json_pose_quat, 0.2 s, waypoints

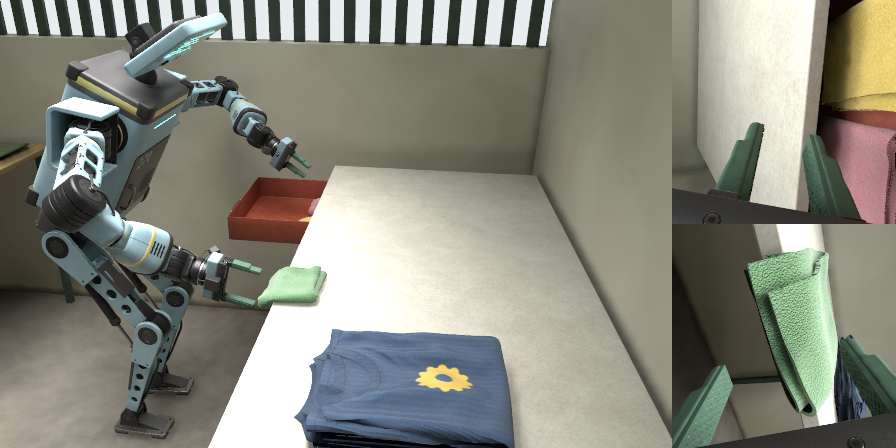R 520 -401 797, 97 -3 -23, 23 0 97, 86. L 536 296 869, 83 -25 -50, -47 16 -87, 32. Base. Camera 867 -1624 1540, -10 91 -41, 99 12 0
{"right": {"position": [0.520, -0.401, 0.797], "rotation": [0.445, 0.561, 0.549, 0.431], "gripper": 0.086}, "left": {"position": [0.536, 0.296, 0.869], "rotation": [0.304, -0.512, 0.697, -0.399], "gripper": 0.032}, "base": [0.000, 0.000, 0.000]}

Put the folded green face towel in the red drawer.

{"right": {"position": [0.536, -0.401, 0.799], "rotation": [0.442, 0.563, 0.551, 0.430]}, "left": {"position": [0.536, 0.295, 0.869]}}
